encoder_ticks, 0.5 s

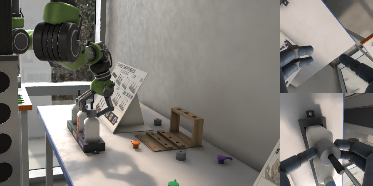R joints -36 -29 117 -17 -77 -120, 224 -103 126, -32 13 -94, -87 35 35, 29, tips 0 -23 128, 12 22 130, -12 24 131. L joints 18 -7 117 -42 -107 -102, 367 385 242, 0 0 -100, -34 94 0, 45, tips 0 32 130, 12 -31 131, -12 -31 131. Torso joints 817. Base. Camera -479 -1051 464, 69 69 -20, 71 -70 5
1634,1717,3375,1854,1167,685,29,0,-23,128,12,22,130,-12,24,131,2248,1968,3385,1569,829,888,45,0,32,130,12,-31,131,-12,-31,131,817,0,0,2048

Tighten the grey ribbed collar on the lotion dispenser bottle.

1638,1704,3381,1873,917,1448,14,0,-16,125,12,17,128,-12,16,127,2248,1968,3385,1569,829,888,45,0,32,129,12,-31,130,-12,-31,130,817,0,0,2048
